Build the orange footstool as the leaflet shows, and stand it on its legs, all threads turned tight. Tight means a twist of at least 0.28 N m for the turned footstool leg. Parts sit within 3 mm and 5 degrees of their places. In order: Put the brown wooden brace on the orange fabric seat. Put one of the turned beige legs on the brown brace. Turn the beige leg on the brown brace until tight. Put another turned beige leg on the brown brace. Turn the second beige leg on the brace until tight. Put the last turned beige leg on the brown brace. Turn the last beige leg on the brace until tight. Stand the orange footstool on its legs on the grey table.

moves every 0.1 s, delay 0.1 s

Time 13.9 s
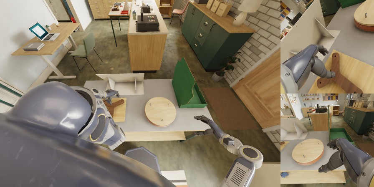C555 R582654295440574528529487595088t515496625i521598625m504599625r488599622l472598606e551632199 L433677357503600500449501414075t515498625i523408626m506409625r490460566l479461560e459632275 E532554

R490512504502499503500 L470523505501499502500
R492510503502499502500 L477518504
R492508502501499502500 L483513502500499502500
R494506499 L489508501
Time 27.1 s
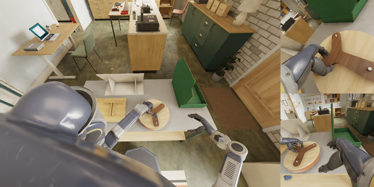C555 R578659300436571529527486595088t515496625i521598625m504599625r488599622l472598606e551632200 L513688337507600500453503412039t519476623i524421626m505423625r490457556l478462554e442631253 E532554

Lt499504500i500498500m500498500
Lt499506500i499497500m500497500
Lt497512501i500496500m500495500r500502503l500499503
L497504497499500501500t495514502i500497500m501494501r500503504
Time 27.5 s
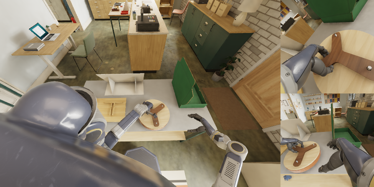C555 R578659300436571529527486595088t515496625i521598625m504599625r488599622l472598606e551632200 L512688337507600500453503412044t519478623i523417626m506420625r490457556l479462554e442631253 E532554

L497503497t495514502i500501500r500502507l500500502
L497494497t495512501i500504500m501501501l501500502
L494483498500501501500t498503500m500505500r500500505l500499503
L481474500501503500500t500489499i500501499m500503499l500499502
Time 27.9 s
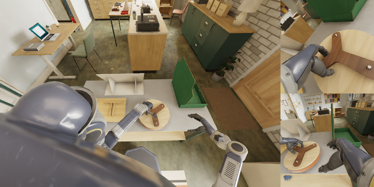C555 R578659300436571529527486595088t515496625i521598625m504599625r488599622l472598606e551632200 L512686336506600498452502412060t514492625i523418626m507416626r490460564l479462558e441631252 E532554

R495502497 L466473501501505500500t502475497i500506499m500507498r500500499l500499499
R485509503501499500500 L455479501500507501500t501499500i500501500m500501500r500500501l501500500e500500497
R474517511500497500500 L450485502500509501500
R470520515500497500500 L448488503500509500500l500500501
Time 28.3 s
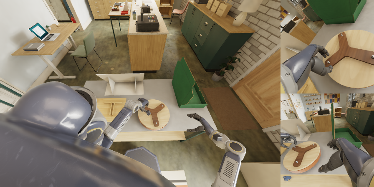C555 R574661303435570529526485595088t515496625i521598625m504599625r488599622l472598606e551632201 L496675338505600499445502417043t515479624i523421625m506421625r490460565l479461559e436629246 E532554

R471520515500497500500 L447488504500509500500
R471520514 L448487503500509501500
R472519514500498500500e532495506 L449487503501509501500
R472519514500497500500 L449488503501509501500
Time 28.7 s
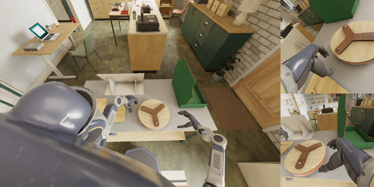C555 R562670311434570526522485596088t515496625i521598625m504599625r488599622l472598606e554632202 L473668340504600499434502425052t515487625i523420625m506420625r490460566l479461560e440629244 E532554

R474519514500498500500 L448488503500509501500
R474519515501498500500 L448488503500509501500
R474519515501498500500 L449488503499509501500
R477519513500498500500 L450489503499509501500
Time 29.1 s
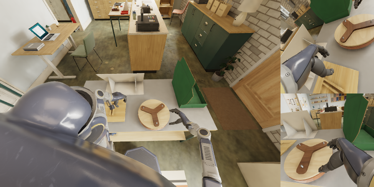C555 R551679320433570523518485597088t515496625i521598625m504599625r488599622l472598606e561631207 L450662342503600500424502435052t515487625i523420625m506420625r490460566l479461560e458633263 E532554

R482519509 L453488503499508500500
R490514503 L461489502499507501500
R496508498 L471492501499505502500
R499505495 L476493501500504502500e485494521
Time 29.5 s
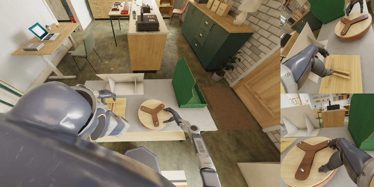C555 R544686324432570522516486598088t515496625i521598625m504599625r488599622l472598606e564630211 L432657342503600499417502444052t515487625i523420625m506420625r490460566l479461560e461629288 E532554

R499506495 L477493501500503501500e473500505
R499507495 L478494501500503501500e466502496
R498508494500499499500t497500499 L477496501500504500500e464501494
R497509495t495500499r497500500 L476496501500504500500e463498496
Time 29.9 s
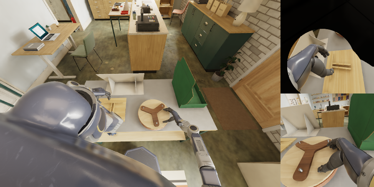C555 R545687325432570522516485597088t519495625i521598625m504599625r490599621l472598606e564630214 L422654344502600500414502449052t515487625i523420625m506420625r490460566l479461560e447629288 E532554

R497510495t493500499 L475495501500504501500e465495498
R497511494499500500500t491500500l500502499 L473494502500504501500e465492500
Rt490501500r496501501l499502499 L464491504500506500500e456486503
R496511494t488501500l499502499 L454488504500508500500e448479506
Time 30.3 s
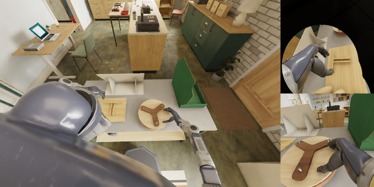C555 R545688326432570522516484597089t521495624i521598625m504599625r491599621l473598606e565630215 L410652346502600499411501455052t515487625i523420625m506420625r490460566l479461560e429626286 E532554

Rt487501499 L449487503500508501500e448472509
Rt486501499l498503499 L449488504501508501500e455468513
Rt485501499r494502501 L454490504501508501500e464467517
Rt484502499 L462494503500508501500
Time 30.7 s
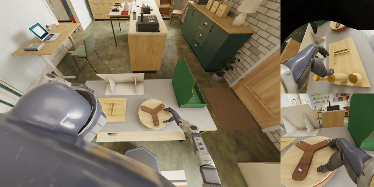C555 R546688326432570523516484597089t521494624i521598625m504599625r491598621l472599605e566630215 L388646348501600500406501466052t515487625i523420625m506420625r490460566l479461560e409613290 E532554

Rt483502499 L476504502500507501500
Rt482503499r493501500 L490512501501505501500
Rt481503499l500499500 L498510501501503501500
Rt480503499r492501500l500499501
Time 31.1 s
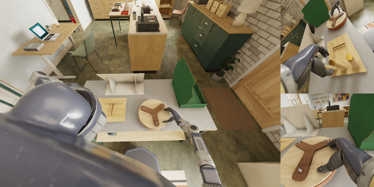C555 R546688326432570523517485597090t520494624i521598625m504599625r491599621l472601604e566630215 L379648348501600500403501475052t515487625i523420625m506420625r490460566l479461560e404607292 E532554

Rt480504499
Rt479504498r491501501l501498501
Rt479504498r491501501l500499500
Rt479504497r491500501
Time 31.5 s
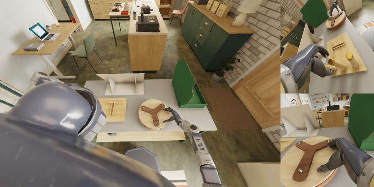C555 R546687326432570522517485597089t518494625i521598625m504599625r489599621l472599605e566630215 L379648348500600500403500476052t515487625i523420625m506420625r490460566l479461560e404607292 E532554

Rt479505497r491500501l500500501
Rt478505497l500501500
Rr491500500
L503500502
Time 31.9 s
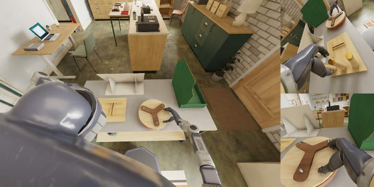C555 R545687326432570523517484597090t517494624i521598625m504599625r488600622l472599605e566630215 L379648349500600500403500476052t515487625i523420625m506420625r490460566l479461560e404607292 E532554

Rt478506498
hold
Rt478507498
hold
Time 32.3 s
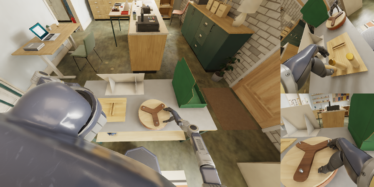C555 R545687326432570523517485597090t516494624i521598625m504599625r487600621l472599605e566630215 L380648349500600500403500476052t515487625i523420625m506420625r490460566l479461560e405607292 E532554

Rt477507498r492499501 L501502500t500495500i500503500m500503500
R500513494 L502509500t500487500i500512500m500512500
R500511494t477507497 L503517500t500487500i500512500m500512500
R499510494t477508497 L503520500t500488500i500513500m500512500
R500509494r493499501 L502519500t500490500i500506500m500507500
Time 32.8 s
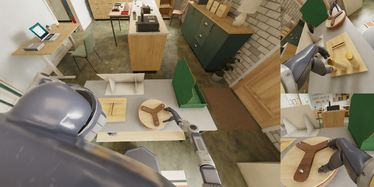C555 R545687326432570523517485597089t515494624i521598625m504599625r486600621l472599605e566630215 L380653349500600500403500476029t515475625i523431626m506431625r490460566l479461560e406608292 E532554

Rr494499501 L501516499t500496500i500506500m500505500
Rt480508498r495499501 L501512499t500496499i500504499m500502499
Rr496499501 L501508499t502482493i499511496m499509496r500500498l500500498
R501510494t481508498 Lt504469487i498516494m499513494r500500497l501500497
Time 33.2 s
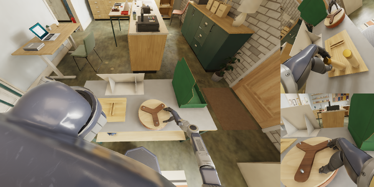C555 R545686326432570523517485597089t514495624i521598625m504599625r485600622l472599605e565630214 L380659349500600500403500476020t515471625i524436626m506436625r490460566l478461559e406608292 E532554

Rt482508498r497498501 Lt504469487m499513494r500500497
Lt504467485i497518493m500515493r500500497l501499497
Rt483508498 Lr500500497
Rr497498500 L501502500t505468486r500500497l500500498
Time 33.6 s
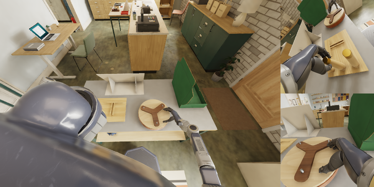C555 R545687326432570523517485597089t514495624i521598625m504599625r486600622l472599605e565630214 L380659349500600501403500476018t515470624i525437625m506436625r490460562l479460556e406608292 E532554

Rt484508499r497497500 Lt504469487i496517494r500500497l500500498
Rr498497500 Lt504470487i496516494m499514494l500500498
Lt504471488r500499497l500499498
Rt484508499 Lt504472489i496515495m499513495l500499498
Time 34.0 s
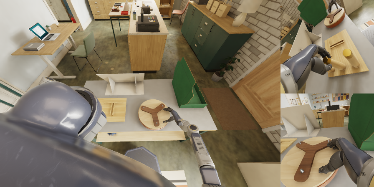C555 R545687326432570522517485597089t515495624i521598625m504599625r487600621l472599605e566630214 L380659349500600501403501476018t515470624i525437625m506436625r490460559l479460553e406608292 E532554

Rt484508499 Lt504473489
Rr498496501 Lt504473490m500512495r499499499l500499499
Rt485508499 Lt504474490
hold
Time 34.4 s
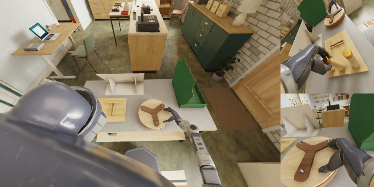C555 R545687326432570522517486598089t515495624i521598625m504599625r487600621l472599605e566630215 L380659349500600500403501476019t515470624i524436625m505436625r490458557l478458551e406608292 E532554

L500497500r500499499
L500490500
Rr497495502 L500478500500499500500
Rt485508499 L501468499500498500500
L505459500500496500500
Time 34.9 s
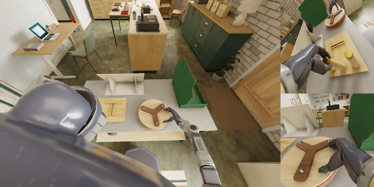C555 R545687326432570522517485597089t515494624i521598625m504599625r488600622l472599605e566630214 L380652349500600500403501475019t515470624i524436625m505436625r490458556l478458551e405608292 E532554

L511456502500493500500e496498498
L527469506499490500500e504507494
Rr497495501 L542486508499489499500e519518499
Rt486508500 L550496511500489499500
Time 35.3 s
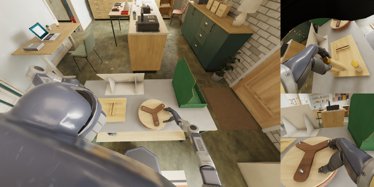C555 R545687326432570523517485597089t515495624i521598625m504599625r487600622l472599605e566630214 L388636351500600500407500463019t515470624i524436625m505436625r490458556l478458551e408612288 E532554

L551499512500489500500
L551499512500489500500
L551499512500489499500
Rt486509499 L550500511500489499500
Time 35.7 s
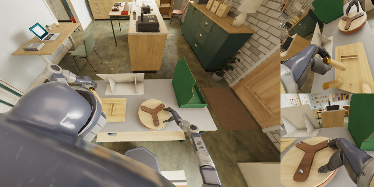C555 R545687326432570523517485597089t516494624i521598625m504599625r488599622l472599605e565630214 L410635356500600500415500448019t515470624i524436625m505436625r490458556l478458551e421621287 E532554

Rr497495500 L550500511500489500500
L551499512500489500500
Rt486509500 L551499511501490499500
L550500510501490499500
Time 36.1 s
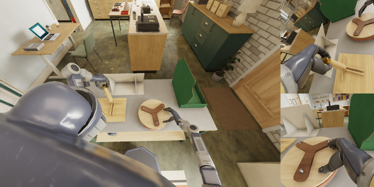C555 R545687326432570522517485598089t516494624i521598625m504599625r488600621l472599605e565630214 L433635362500600500425500434019t515470624i524436625m505436625r490458556l478458551e431627285 E532554

L550500508500489500500
Rt486510500 L551500506500489500500
Rr497494502 L552500503500489500500i497517494r500499500
L552500500500488500500e510501504
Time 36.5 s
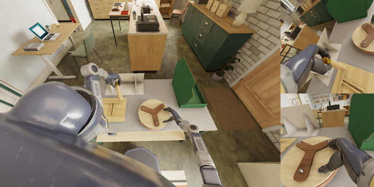C555 R545687326432570522516485598089t516495624i521598625m504599625r488600621l472599605e565630214 L455635365500600500437500423019t515470624i524436625m505436625r490458556l478458551e439629283 E532554

L551500497501488500500e508500505
L550501494501489500500
Rr497493501 L551501492500489499500
Rt487509500 L551501490500489499500
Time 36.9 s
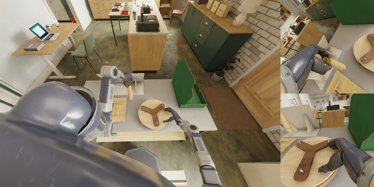C555 R545687326432570522517485597088t516495625i521598625m504599625r488600622l472599605e565630214 L478635364500600500451500413019t515470624i524436625m505436625r490457556l478458551e444631282 E532554

L550501488500489500500
L550501487500488500500
L549501487500488500500
L549502487500489500500
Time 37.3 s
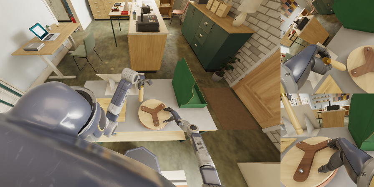C555 R545687326432570522516485597089t516495625i521598625m504599625r488600622l472599605e565630214 L501635359500600500468500405019t515470624i524436625m505436625r490457556l478458551e449630286 E532554

L549502487500489499500
L549501487500489499500
Rr497493501 L548501488500489500500e530482537
L542501489500490500500e531481533
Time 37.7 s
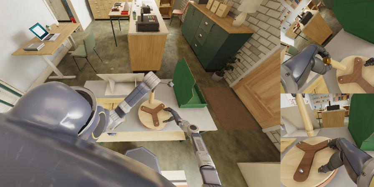C555 R545687326432570522516485598089t516495625i521598625m504599625r488600621l472599605e565630214 L523635353500600500484500401019t515470624i524436625m505436625r490457556l478458551e459625298 E532554

L535501491500491500500
Rt487510499 L529501492500493499500
L523501493500495499500
Rr497492502 L517503495500496500500
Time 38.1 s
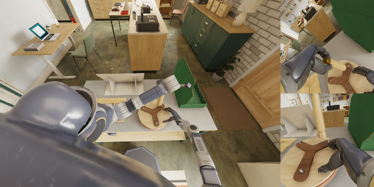C555 R544687325432570522516485598089t516495624i521598625m504599625r488600621l472599605e564630214 L538635350501600500497500400019t515470624i524436625m505436625r490457556l478458551e469621303 E532554

L511505497500496500500
Rt487509500 L506507498500496500500
L502508499500496500500
L499506500
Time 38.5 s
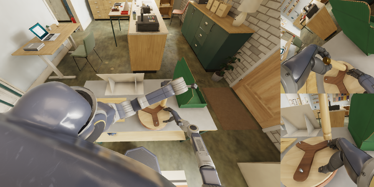C555 R544687326432570522516485597088t516496624i521598625m504599625r488600622l472599605e564630214 L543637348500600500504500400019t515470624i524436625m505436625r490457556l478458551e472620303 E532554

Rr496492501 Li496518493m501512495
hold
Rt487508500
hold
